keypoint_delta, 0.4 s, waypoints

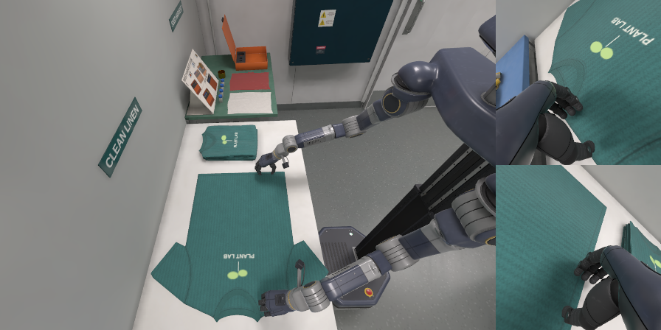R 52 994 738, 0 100 0, -100 0 0, 50, tips 15 14 124, 21 79 125, 4 79 125, -12 80 122, -27 82 110. L 54 996 128, 0 100 0, 100 0 0, 49, tips 15 -15 124, 21 -79 125, 4 -79 125, -12 -80 122, -27 -82 109. Base. Camera 1030, -4 78 62, 100 5 0

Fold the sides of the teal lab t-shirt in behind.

R498518501505499500496499500t500500500i500500500m500500500r500501500l500500500 L498517502504500500495500500t500501500i500500500r500500500l500499500 B500500500
